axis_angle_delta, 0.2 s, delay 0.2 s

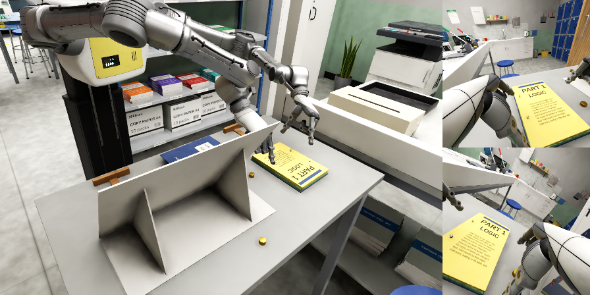R 739 38 73, 12 7 -99, 95 -30 10, 71, tips 9 -10 133, 17 108 136, 7 47 81, -11 43 72. L 784 222 72, -4 -51 -86, -98 19 -7, 73, tips 9 10 133, 16 -112 134, 6 -47 81, -11 -43 71. Base. Camera 1054 -636 565, -48 69 -55, 81 59 4

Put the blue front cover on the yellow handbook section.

right position: -8.8 -2.4 -0.1; rotation: 0.78 0.60 0.19 2.6; gripper: 7.1; thumb: 0.1 0.0 0.0; index: 0.0 0.5 -0.2; middle: 0.0 0.0 0.0; ring: 0.1 0.0 0.0
left position: -8.1 -0.7 0.0; rotation: 0.99 0.01 0.11 5.2; thumb: 0.0 0.0 0.0; index: 0.0 0.0 0.0; middle: 0.0 0.0 0.0; ring: 0.1 0.0 0.0
base: 0.0 0.0 0.0
